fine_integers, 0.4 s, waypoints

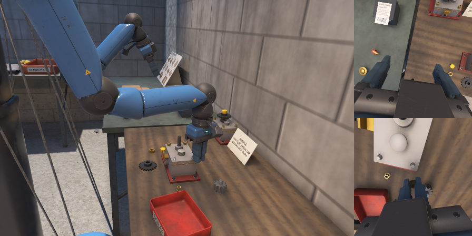R 508 -88 95, 0 0 -100, 91 42 0, 12. L 412 350 318, 43 16 -89, 4 -99 -16, 94. Base. Camera 257 -781 517, 22 91 -36, 97 -22 4
50842,-8805,9491,-16891,-26480,-4,1211,41213,35013,31778,-29053,-32,-6551,9400,0,0,0

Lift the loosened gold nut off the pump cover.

51570,-11248,6741,-26921,-16335,-10,11,41207,35025,31776,-29053,-33,-6548,9400,-1,-13,-1
